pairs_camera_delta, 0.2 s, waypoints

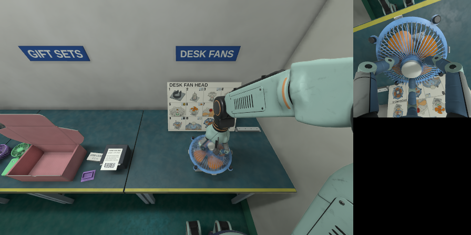R 164 135 599, 0 67 74, -69 -54 49, 63, tips 0 -40 146, 33 20 146, -34 20 146. Base. Camera 708, 0 -67 -74

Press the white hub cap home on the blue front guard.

position x=+0 y=+0 z=+0 grip=+2 thumb thumb_x=+0 thumb_y=+0 thumb_z=+0 index index_x=+1 index_y=+0 index_z=+0 middle middle_x=+0 middle_y=+1 middle_z=+0 | base forward=+0 left=+0 turn_left=+0.0
